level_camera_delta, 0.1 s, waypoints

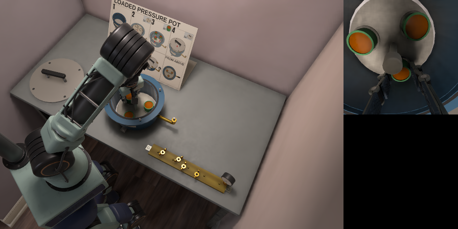R -182 1024 645, -13 97 21, -85 0 -53, 42. Camera 1072, 0 88 48, 100 0 0

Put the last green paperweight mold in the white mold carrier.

R500502499500500500511
